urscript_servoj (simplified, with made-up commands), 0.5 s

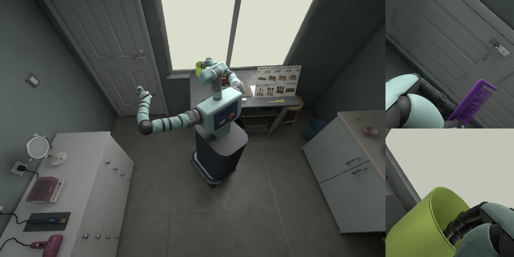R joints 64 49 -32 57 54 -65 52, 732 -396 876, 16 -5 -99, 94 -28 17, 30, tips 13 18 105, 18 61 105, 4 60 106. L joints 34 108 -19 118 54 -38 79, 565 389 1092, 57 0 -82, -82 1 -57, 0, tips 13 -31 104, 18 -41 105, 3 -42 105. Torso joints 195. Base. Camera -517 595 1996, 48 -31 -82, -58 -81 -4
right: servoj([1.1090, 0.8471, -0.5552, 1.0013, 0.9415, -1.1329, 0.9106])
right: rq_move(159)
right: set_thumb([0.013, 0.018, 0.105])
right: set_index([0.018, 0.061, 0.105])
right: set_middle([0.004, 0.060, 0.106])
left: servoj([0.5872, 1.8778, -0.3246, 2.0519, 0.9348, -0.6553, 1.3727])
left: rq_move(255)
left: set_thumb([0.013, -0.031, 0.104])
left: set_index([0.018, -0.041, 0.105])
left: set_middle([0.003, -0.042, 0.105])
set_torso([0.195])
set_base([0.000, 0.000, 0.0000])

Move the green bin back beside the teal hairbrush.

right: servoj([1.1066, 0.8475, -0.5551, 1.0041, 0.9400, -1.1321, 0.9129])
right: rq_move(194)
right: set_thumb([0.013, 0.023, 0.105])
right: set_index([0.018, 0.056, 0.105])
right: set_middle([0.004, 0.054, 0.106])
left: set_thumb([0.014, -0.043, 0.099])
left: set_index([0.017, -0.036, 0.104])
left: set_middle([0.004, -0.038, 0.103])
